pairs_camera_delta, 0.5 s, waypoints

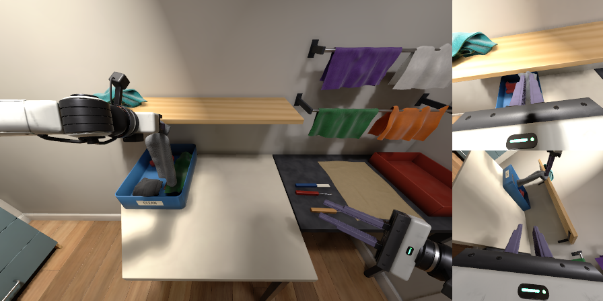R 283 169 425, -72 -26 64, 25 -96 -11, 29. L -228 -81 509, 1 -10 99, 100 0 -1, 11. Base. Head 0 38. Camera 576, 0 -79 -61

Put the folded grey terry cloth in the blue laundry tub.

R: position x=+0 y=+0 z=+0 | L: position x=+6 y=+63 z=+63 rotation rx=-0.5 ry=+0.3 rz=+0.4 grip=-3
